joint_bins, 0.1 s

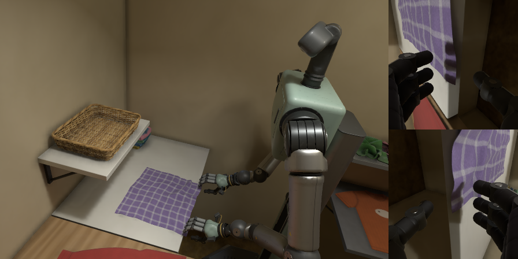R joints -24 20 -49 92 44 -10 17, 349 -125 810, 83 3 -55, 55 3 83, 49, tips 0 -34 145, 23 33 147, 0 33 147, -23 33 147. L joints -17 33 -61 93 50 -13 30, 350 179 809, 84 -6 -54, -54 5 -84, 49, tips 0 34 145, 23 -33 147, 0 -33 147, -23 -33 147. Torso joints 927. Base. Camera 296 934 1833, 12 -84 -53, -97 -22 13

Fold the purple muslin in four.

128 127 128 126 128 130 129 100 128 128 128 128 128 128 128 128 128 128 128 128 128 127 128 126 128 129 129 100 128 128 128 128 128 128 128 128 128 128 128 128 128 128 128 128
